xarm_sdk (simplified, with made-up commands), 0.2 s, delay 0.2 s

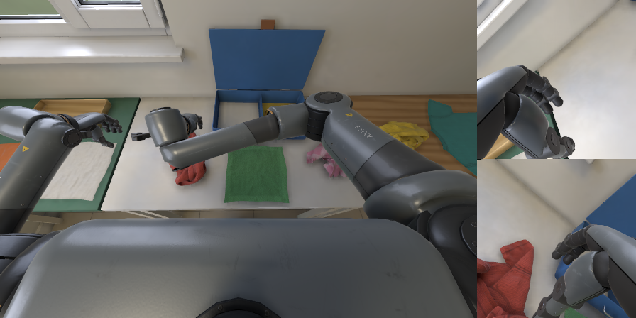R 439 173 155, 0 -1 -100, 100 2 0, 80, tips 17 -3 124, 28 91 125, 6 96 125, -17 96 121. L 445 451 152, 0 1 -100, -100 -1 0, 45, tips 17 -16 124, 26 -78 125, 6 -77 125, -15 -78 121. Base. Head 0 63. Camera 113 0 625, 45 0 -89, 0 -100 0
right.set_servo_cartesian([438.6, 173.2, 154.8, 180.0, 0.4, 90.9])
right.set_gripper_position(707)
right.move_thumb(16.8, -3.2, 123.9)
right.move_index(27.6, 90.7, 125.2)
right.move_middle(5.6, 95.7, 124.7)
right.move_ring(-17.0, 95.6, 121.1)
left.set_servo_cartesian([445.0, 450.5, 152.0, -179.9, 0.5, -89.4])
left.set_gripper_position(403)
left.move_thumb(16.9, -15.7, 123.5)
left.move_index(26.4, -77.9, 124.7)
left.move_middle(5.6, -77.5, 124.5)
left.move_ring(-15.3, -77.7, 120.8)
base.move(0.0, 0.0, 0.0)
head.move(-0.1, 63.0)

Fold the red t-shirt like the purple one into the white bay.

right.set_servo_cartesian([464.2, 185.0, 132.9, 179.9, 0.2, 90.9])
right.set_gripper_position(494)
right.move_thumb(17.1, 8.2, 123.5)
right.move_index(26.4, 78.5, 125.0)
right.move_middle(5.6, 80.3, 124.7)
right.move_ring(-15.7, 81.1, 121.2)
left.set_servo_cartesian([445.0, 450.4, 152.0, -179.9, 0.4, -89.4])
left.move_thumb(16.7, -15.5, 123.6)
left.move_index(26.8, -78.4, 124.6)
left.move_ring(-15.6, -77.7, 120.8)
